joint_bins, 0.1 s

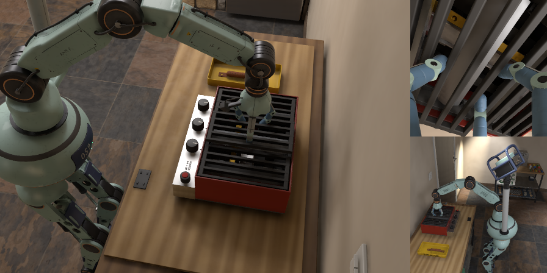R joints -6 42 71 -1 62 -84, 607 68 1000, 0 0 -100, -1 100 0, 62, tips 0 -51 147, 27 19 145, -28 19 145. Torso joints 307. Base. Camera 634 -758 1954, -12 62 -77, 98 19 0

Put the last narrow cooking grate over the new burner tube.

128 128 128 128 128 128 85 128 128 128 128 128 128 128 128 128 128 128 128 128
